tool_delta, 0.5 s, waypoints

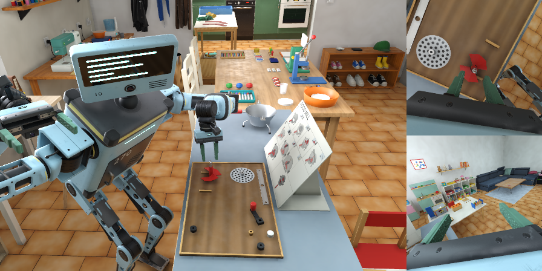R -352 330 563, 75 17 -64, -63 -9 -77, 110. L 9 724 1035, 5 97 -26, -98 0 -19, 43. Base. Camera 823, -1 51 86, 100 3 0

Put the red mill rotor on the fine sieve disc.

L500500552500500500500 B500500500
